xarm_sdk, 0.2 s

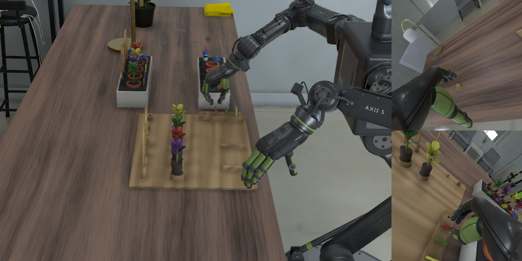R 453 -313 81, 0 -1 -100, 100 -1 0, 13, tips 15 32 124, 24 61 125, 7 61 125, -10 40 66, -21 40 59. L 368 422 258, 0 0 -100, -96 -26 0, 96, tips 15 12 123, 21 -106 124, 4 -106 125, -13 -107 122, -28 -104 102. Base. Camera 576 1563 1008, -3 -87 -49, -100 1 3
right.set_servo_cartesian([453.0, -313.3, 81.1, -180.0, 0.6, 89.3])
right.set_gripper_position(119)
right.move_thumb(14.7, 32.2, 124.1)
right.move_index(23.7, 60.6, 125.4)
right.move_middle(6.6, 60.7, 125.4)
right.move_ring(-10.1, 40.4, 65.8)
right.move_little(-21.2, 39.6, 59.3)
left.set_servo_cartesian([367.9, 422.0, 257.7, -179.8, -0.1, -74.7])
left.set_gripper_position(850)
left.move_thumb(15.1, 12.0, 123.1)
left.move_index(21.1, -105.7, 124.2)
left.move_middle(4.0, -106.2, 125.3)
left.move_ring(-12.5, -106.9, 121.5)
left.move_little(-28.1, -104.4, 102.2)
base.move(0.0, 0.0, 0.0)

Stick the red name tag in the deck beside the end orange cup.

right.set_servo_cartesian([453.1, -308.7, 77.5, -179.8, 0.5, 89.4])
right.set_gripper_position(118)
right.move_thumb(14.8, 31.6, 124.5)
right.move_index(23.7, 61.3, 125.2)
right.move_middle(6.6, 60.7, 125.5)
right.move_ring(-10.2, 40.1, 65.4)
right.move_little(-20.9, 39.5, 59.3)
left.set_servo_cartesian([367.8, 421.9, 257.9, -179.8, -0.1, -74.7])
base.move(-0.1, -0.1, 0.0)
